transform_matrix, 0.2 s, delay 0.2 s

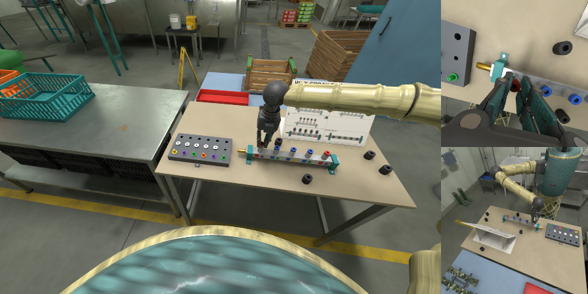R 665 -96 88, 0 1 -100, -1 -100 -1, 18. Base. Camera 129 11 618, 66 10 -74, 15 -99 0
matrix: 1.000 -0.007 -0.001 0.665 -0.007 -1.000 0.007 -0.096 -0.002 -0.007 -1.000 0.088; gripper: 0.018
base: 0.000 0.000 0.000

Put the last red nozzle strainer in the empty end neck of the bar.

matrix: 1.000 -0.007 -0.002 0.665 -0.007 -1.000 0.008 -0.096 -0.002 -0.008 -1.000 0.078; gripper: 0.009
